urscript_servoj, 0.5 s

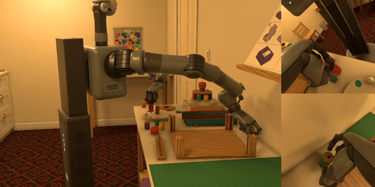R joints 76 53 -100 57 -116 66 -50, 676 -391 25, 27 0 -96, 0 -100 0, 29, tips 18 15 108, 27 78 109, 6 43 74, -13 40 67. L joints 71 60 -88 102 -51 74 73, 363 71 117, -8 -6 -99, 85 52 -11, 0, tips 16 -37 107, 24 -53 108, 6 -45 64, -14 -42 56. Torso joints 656. Base. Camera -427 -1402 560, 43 88 -22, 90 -44 -2
servoj([1.3241, 0.9209, -1.7494, 0.9943, -2.0239, 1.1603, -0.8689]) # right
rq_move(178) # right
set_thumb([0.018, 0.015, 0.108]) # right
set_index([0.027, 0.078, 0.109]) # right
set_middle([0.006, 0.043, 0.074]) # right
set_ring([-0.013, 0.040, 0.067]) # right
servoj([1.2422, 1.0496, -1.5392, 1.7763, -0.8953, 1.2905, 1.2739]) # left
rq_move(255) # left
set_thumb([0.016, -0.037, 0.107]) # left
set_index([0.024, -0.053, 0.108]) # left
set_middle([0.006, -0.045, 0.064]) # left
set_ring([-0.014, -0.042, 0.056]) # left
set_torso([0.656])
set_base([0.000, 0.000, 0.0000])

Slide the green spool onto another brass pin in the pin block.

servoj([1.3221, 0.9195, -1.7488, 0.9893, -2.0229, 1.1580, -0.8719]) # right
rq_move(179) # right
set_middle([0.006, 0.043, 0.075]) # right
servoj([1.1453, 1.2414, -1.5272, 1.6711, -0.8592, 1.3579, 1.0984]) # left
set_thumb([0.018, -0.043, 0.104]) # left
set_index([0.025, -0.048, 0.105]) # left
set_ring([-0.013, -0.042, 0.057]) # left
set_base([0.000, 0.000, -0.0005])
